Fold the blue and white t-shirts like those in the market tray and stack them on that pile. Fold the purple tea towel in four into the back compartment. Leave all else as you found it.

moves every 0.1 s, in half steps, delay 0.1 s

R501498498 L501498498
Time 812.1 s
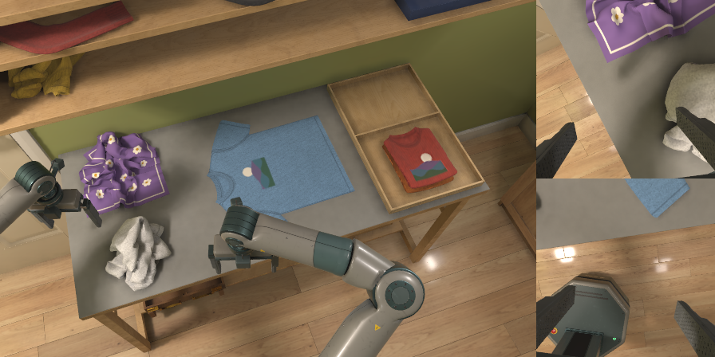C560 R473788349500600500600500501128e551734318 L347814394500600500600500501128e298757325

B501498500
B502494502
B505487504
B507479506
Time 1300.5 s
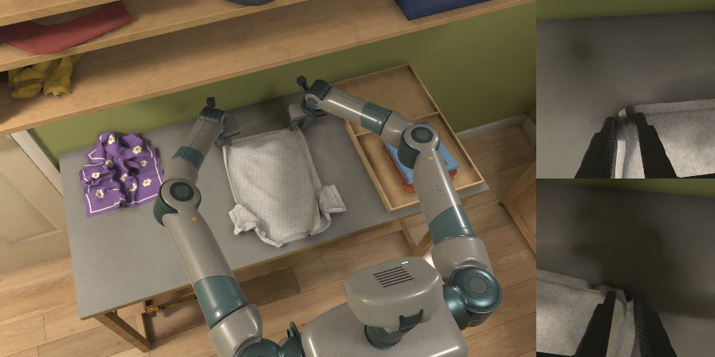C560 R514843497479595522594514531026e591768425 L451842480504595530594486531026e433754378

R525500504 L479500489
R547498509500500500504 L458498481500500500504
R564490506499500497500 L447488472498500499500
R568472499497500494508 L450474463493500501508
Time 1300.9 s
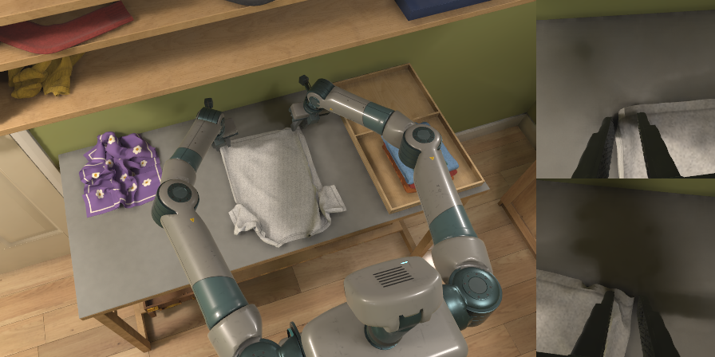C560 R518843498479595522594513531030e596768425 L447843478504595530594486531030e429754376

R558438476491500491500 L472440449487502500500e477462484
R545410453489500487503 L495412436481502502504e483436485
R534412434489498487500 L512414425481502502500
R529436423489498487503 L521436416483502502500
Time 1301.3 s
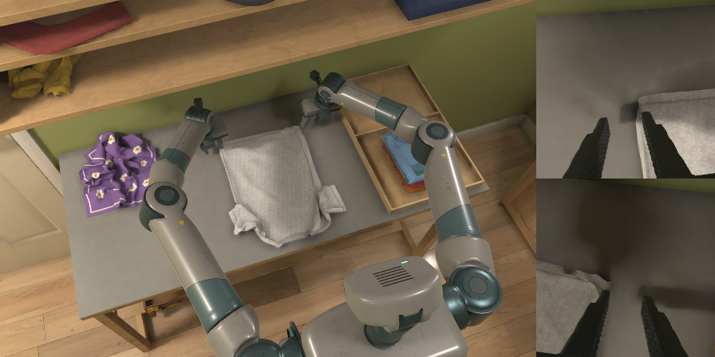C560 R527834495484597518595510531041e603760425 L442834471504597524594488531042e424745372

R527466417489500490500 L525466414487502502500
R525482416490500493500 L525482412490502502504
R525488412492500494500 L526488410490500502500e469464468
R527490408494500495504 L528488407491500500500
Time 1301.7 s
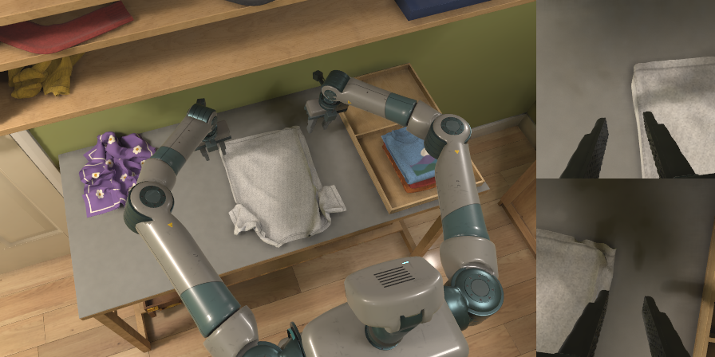C560 R531828482489599513595507531044e611757425 L446828457503598517595492531046e417738366

R528490402494500495500 L531488401491500500500
R530490398494500495500e547490493 L533490398491500500504
R530492394491498495500e544488494 L534492396491500500500
R532492390492498494504 L534494391490500502503
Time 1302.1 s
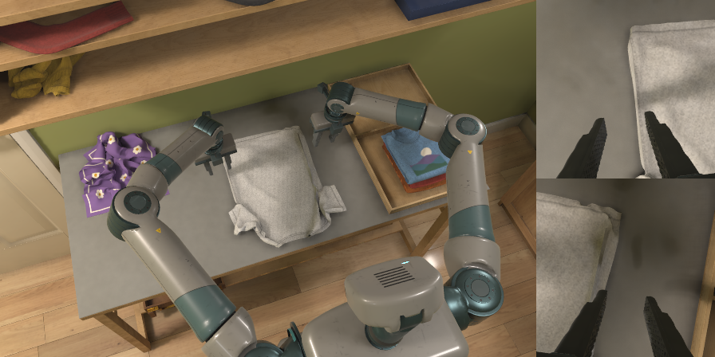C560 R536826467492599511595505530048e620755423 L451826442502599513595494531050e411732360

R532494386492500494500 L536494388490500502500e476474467
R532494382494500495503 L538494384490502502500e477472466
R535496376493500496500 L540494379491500500500e479472467
R535496372493500496500 L542496375491500500504e479476467
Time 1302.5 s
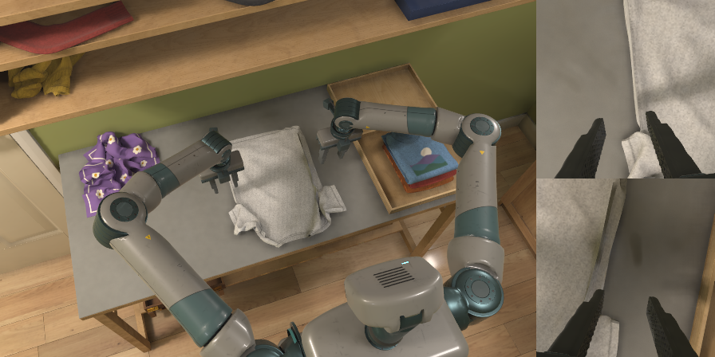C560 R541825449495600507595503531055e627753421 L456825424501600509595496531053e407727353

R535496367491500495500 L545496370491500500500e482478470
R537496364492500494504 L547496367491500500500e485480472
R538498357492500494500 L547496362490502502500e488482476
R539500356492500494500 L549498363490502502503e490486481
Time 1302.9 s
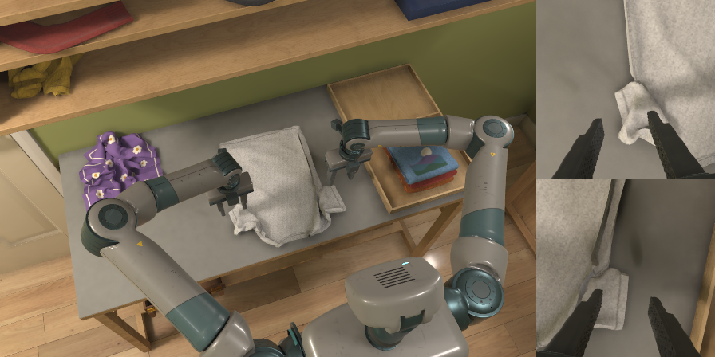C560 R545825431497600505595502531059e632753420 L462825406501600505595497531057e404723349

R534500373 L542498380e494486486
R527500401 L535498406494500499500
R516500439495500497500 L521498441
hold
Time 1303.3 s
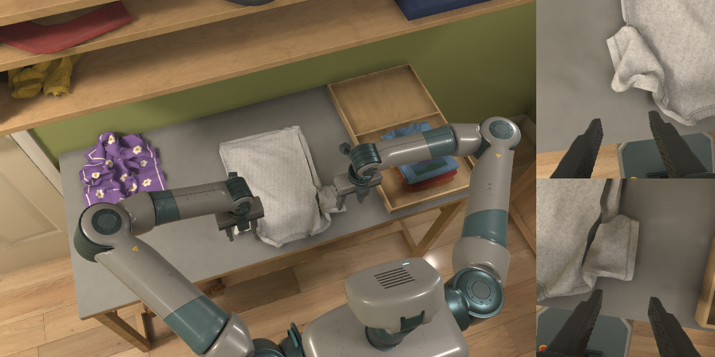C560 R551825409499600502595500531059e635753419 L469825385500600501595499531060e403720346

R502498488 L504500488
hold
hold
hold
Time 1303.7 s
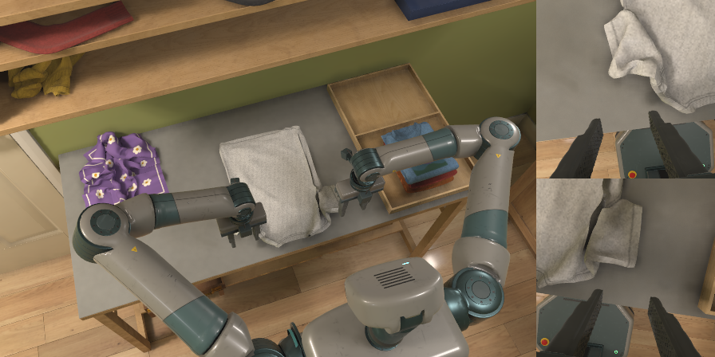C560 R552825406500600500595500531059e635753419 L470825383501600500595499531060e402720345

B504500500
B514500500
R500500500 B526500500
B533500500
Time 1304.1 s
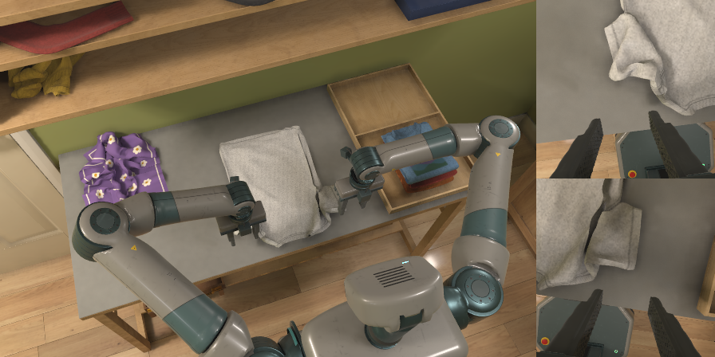C560 R550825410500600500595500531059e634753424 L469824387501600501595499531060e401720350

B530500500
B520500500
hold
hold
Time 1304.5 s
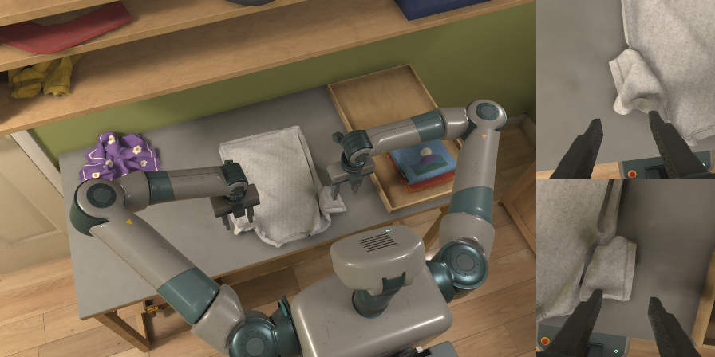C560 R547826421500600499595500531059e631753432 L465826398501600500595499531060e398720359

hold
hold
R499504506500500500500
hold
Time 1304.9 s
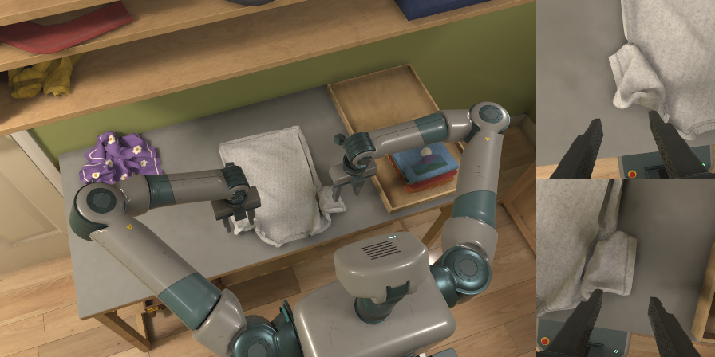C560 R548825419500600500595500531059e631753432 L466825396501600500595499531060e398720358

R501498498
hold
hold
hold
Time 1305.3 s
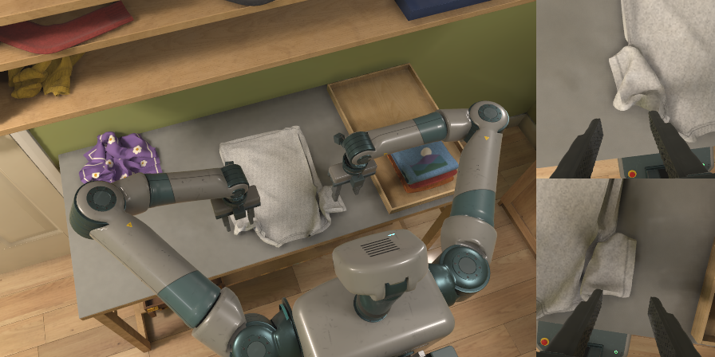C560 R548825419500600500595500531059e631753432 L466825396501600500595499531060e398720359

hold
R500508500500500500497 L500508500500500500497
R500518500499500502492 L497518501501500498491
R500534500 L495534504502500496500
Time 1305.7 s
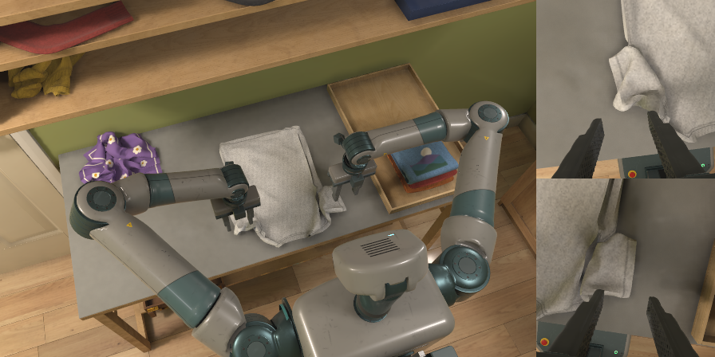C560 R548826420500600500595500531051e631754432 L466826396501600500595499531051e398721359

R499546502498500504493 L492548507502500496493
R496556503500500504500 L491556509502500496500
R496560503500500504494 L488560510503500495494
R495562504499500506500 L490560511503500495500
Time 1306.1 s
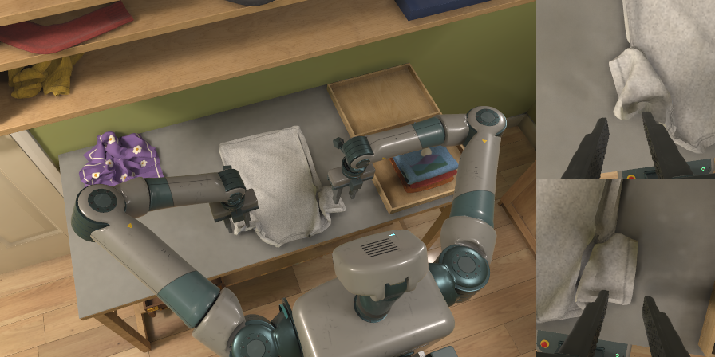C560 R547835420498600499595502531038e632759431 L464834398503600501595497531038e397728360

R498560504498500504497 L490558511503500495497
R498550504498500504500 L492550507502500496500
R499538502 L495538506502500496500
R500522500501500503500 L496522503
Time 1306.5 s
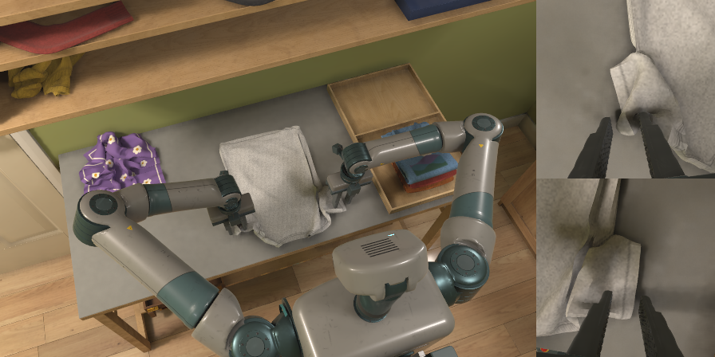C560 R547843421496600498595504531035e633764431 L463842399506600502595494531035e395733360

L498510499
hold
hold
R500498500
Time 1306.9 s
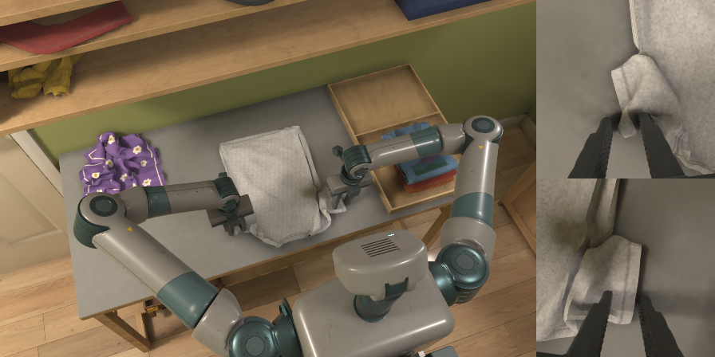C560 R547845421495600499595505531035e634766430 L463844400507600502595493531035e394736360

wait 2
L501500498
R499500497
R498502499 L501502498
R499504497 L501504498
R498504499 L501504498
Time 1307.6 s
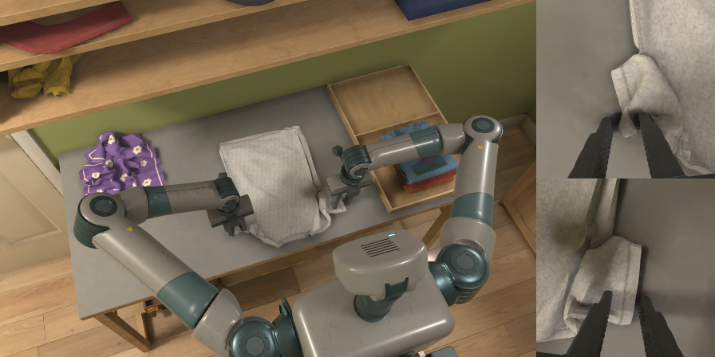C560 R547845421495600499595505531035e633767430 L463845400507600502595493531035e395736360

R501504498 L501504498
R499506497500500500494 L503504499498500499495
R497506496 L505504498
R495506497500500500495 L507502499498500499491
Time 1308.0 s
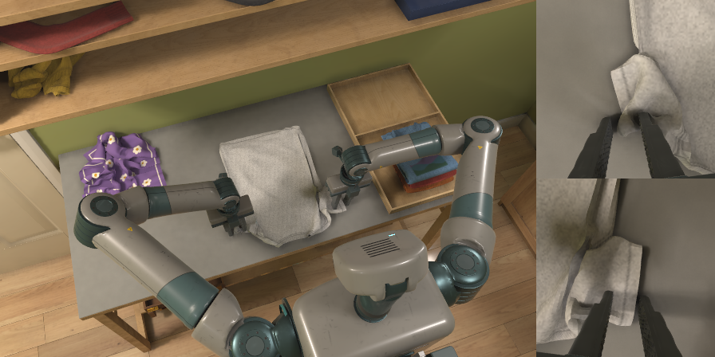C560 R546846421495600499595505531029e633767430 L463845400507600502595493531030e395736360

R493504496 L509502500
R493504496500500500495 L508502502500500500494
R491504495 L508502502
R491502495500500500494 L508502502500500500495
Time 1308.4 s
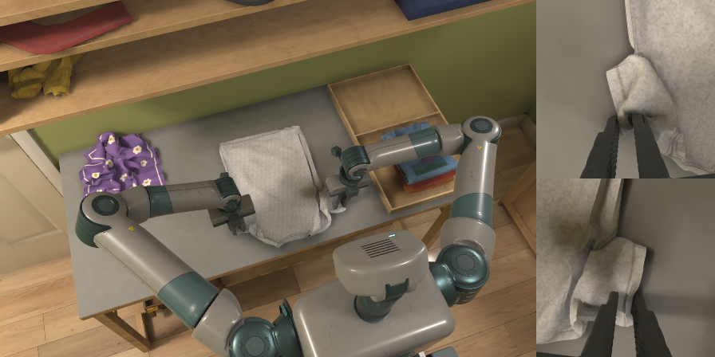C560 R545846421495600499595506531019e632767431 L464845400507600502595493531018e395737361

R489502494 L508502502
L506502501499500502497
L504502500500500500493
R496502495500500500494 L504502500500500500495
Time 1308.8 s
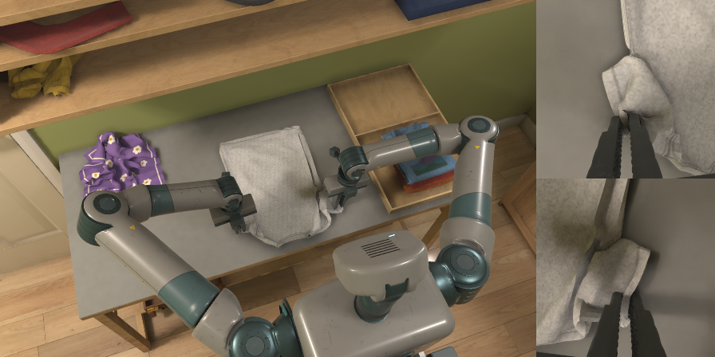C560 R544846421495600499595506531013e631767431 L465845401507600502595493531005e396736362

R494502495500500500494 L506502501
R494502495 L508502502
hold
hold
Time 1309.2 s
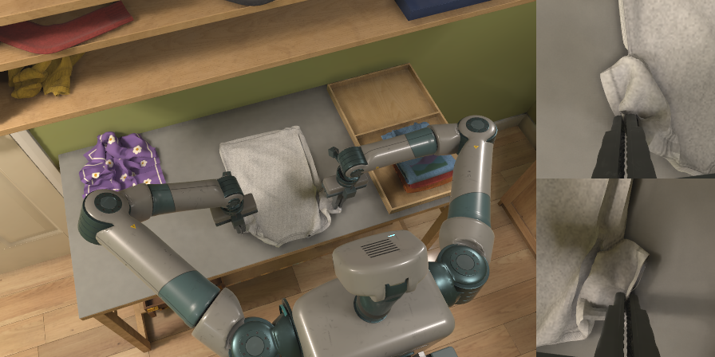C560 R543846420495600499595505531005e630767431 L466845401507600502595493531004e397737363

hold
R497504496
L501502498500500500500
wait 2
R500496500498498504500 L501496498501500498500
R502488501498498508500 L498490499503500495500
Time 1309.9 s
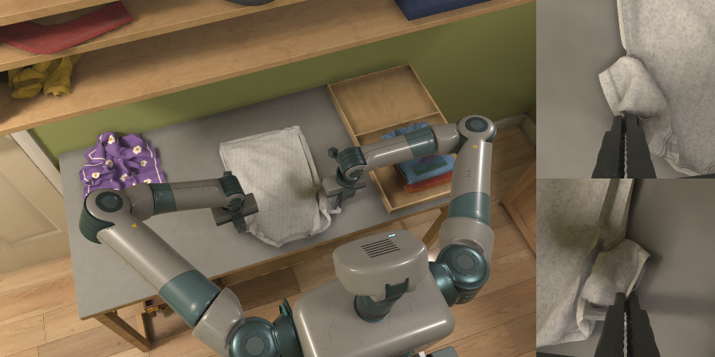C560 R543845420495600499595505531005e630767431 L466845401507600502595493531004e397736363

R505478507495498513500 L494482499503500490500
R511472513495500518495 L488476498506500485500
R518474518494500520500 L484476496507500483500
R523482521494500520500 L479482496507500483500
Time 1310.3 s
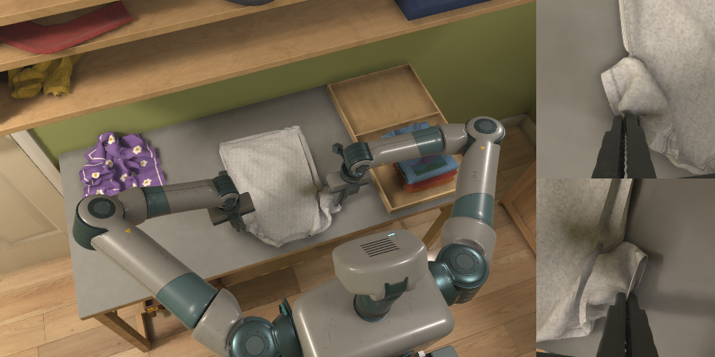C560 R544843422488599496594513531003e635767430 L465843401512599504594487531004e394736359

R527490525494500520500 L475490496507500483500
R530494529494500520500 L473494495505500482500
R526496527494500515500 L476496494504500484500
R523496521496500512500 L480498494504500488500
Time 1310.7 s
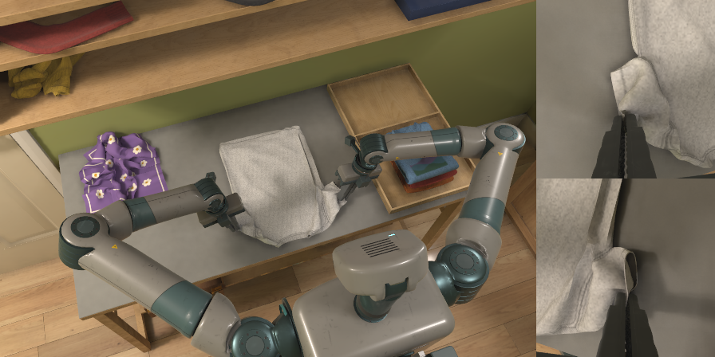C560 R549841427476597493592525531003e649767422 L460841400523597507592476530004e385740347

R514498512 L488498496502500492500
R508498506
hold
hold
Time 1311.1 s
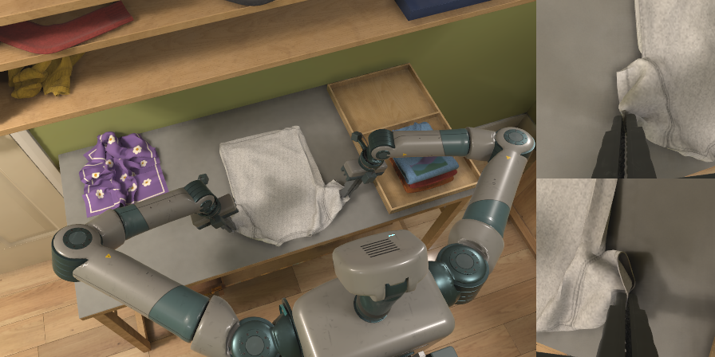C560 R551841428474596492591528530003e652767420 L459841400527596508591472530004e383741343

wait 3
R503498499 L498498499
R506500501 L495500497
R510500503 L491500495
R512500502 L489500494
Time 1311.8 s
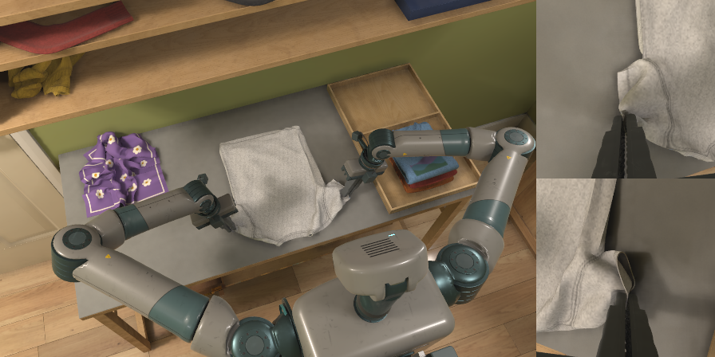C560 R551841429474596492591528530003e653767420 L458841400527596508591472530004e383741343

R512500502 L489500494
R514500503 L488500496
R513500505 L488500496
R513500505 L488500496
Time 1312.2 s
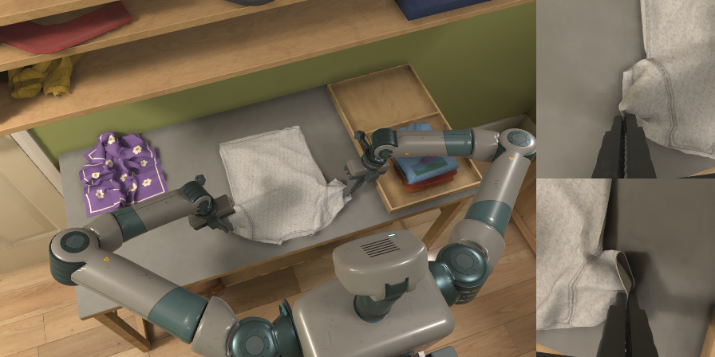C560 R553841429474596492591528530003e654767419 L456841400527596508591472530004e382741341

R512500504 L489500494
R512500504 L489500494
R513500505 L489498494
R513500505 L488498496
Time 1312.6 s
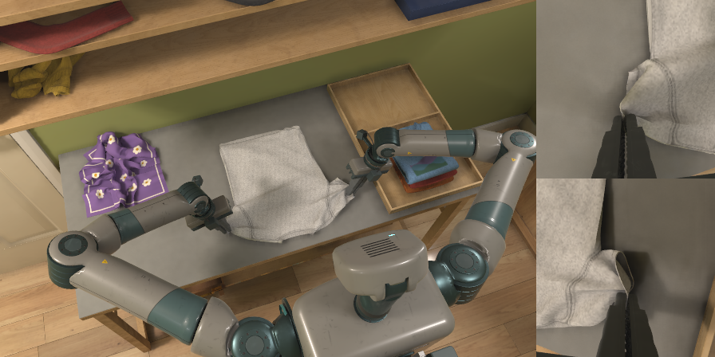C560 R555841430474596492591528530003e656767418 L454841399527596507591472530004e381742339

R513500505 L488498496e498496495
R514498503 L488500496
R514498503500502500500 L488500496502502501500
R514498503 L488500494
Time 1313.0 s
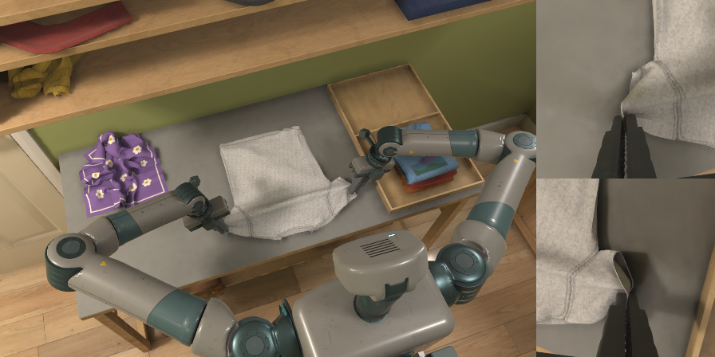C560 R557841431474596492591528530003e657767417 L453841399527596508591472530004e381741338

R513500505 L487500495
R513500505 L487500495
R512500504 L488500496
hold
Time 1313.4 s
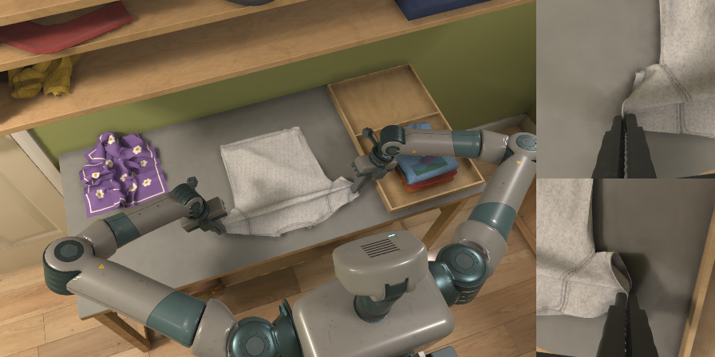C560 R559842432473596492591528530003e659767416 L450842399527596508592472529004e380742336

hold
hold
R501498498 L501498498
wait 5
R499498497503494499500 L502500496499504502500
R498500495503486499500 L505500496498512504500
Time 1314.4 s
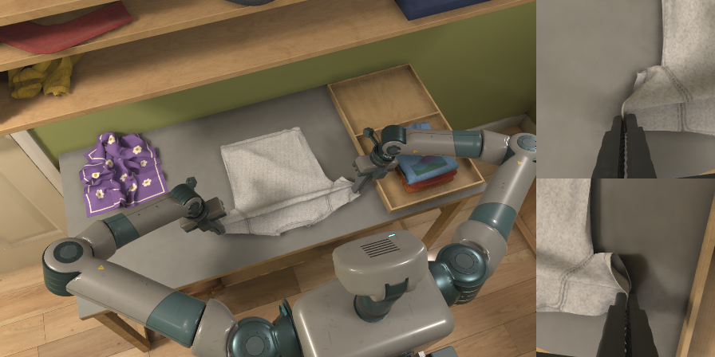C560 R560842432473596492591528530003e659767415 L450842398527596508592472529004e380742336

R496500491505476496500 L507502495499524506500
R496502487504466493500 L510502494501532507500
R494502486504462493500 L511504492500538509500
R493504483504460493500 L513504493500540509500
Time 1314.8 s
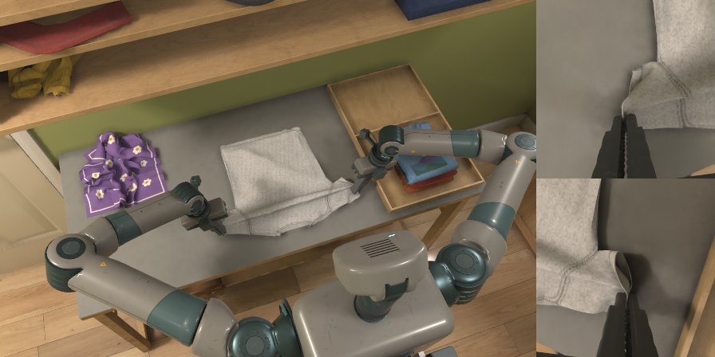C560 R559842431476597491588526540003e657767417 L451842398525597505595475520004e381742338

R494502486505464494500 L512502495498534508500
R497502489505472496500 L509502496499526506500
R497500492502482496500 L506500497500516504500
hold
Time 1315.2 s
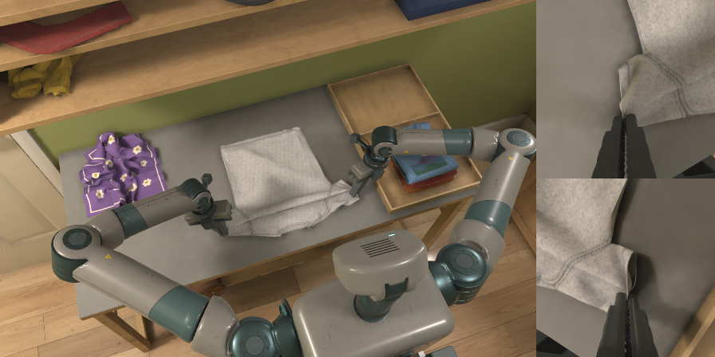C560 R558843429482598489578521559003e653767420 L453843397521598500598479500004e384741344

R499498497
hold
hold
R501498498502500501511
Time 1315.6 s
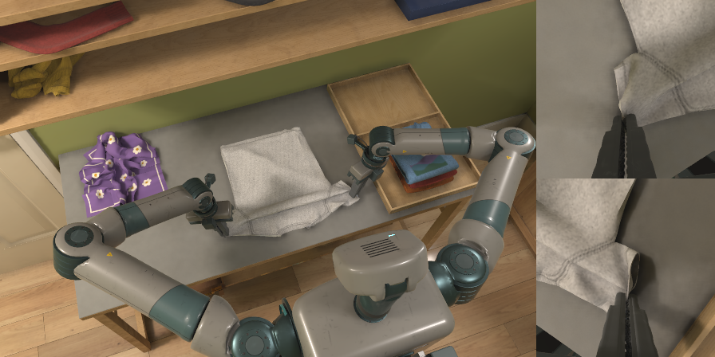C560 R558843429483598488577521560003e652767420 L453843397520598499598480497004e384741344

hold
L499498497
hold
R501498498500500500511
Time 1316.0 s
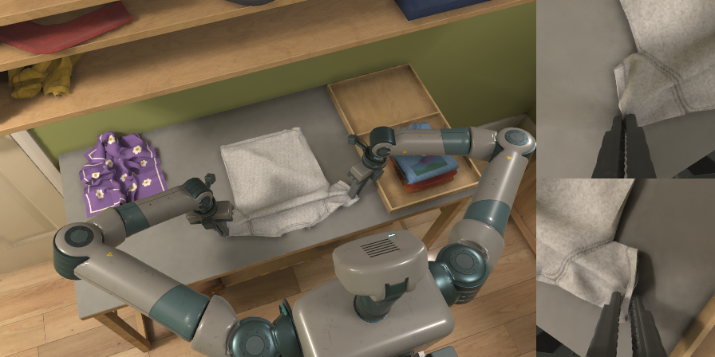C560 R558843429482598489577521561014e653767420 L453843397520598499598480497004e384741344

R503498499
hold
hold
R511498506
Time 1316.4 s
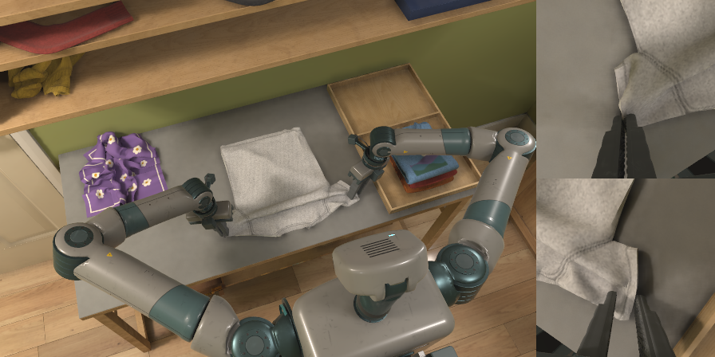C560 R558843429483598489577521561025e653767420 L453843397520598499598480497004e384741344

R527498518
R532486521501502498509
R520462513503506495500
R496440495505510491514
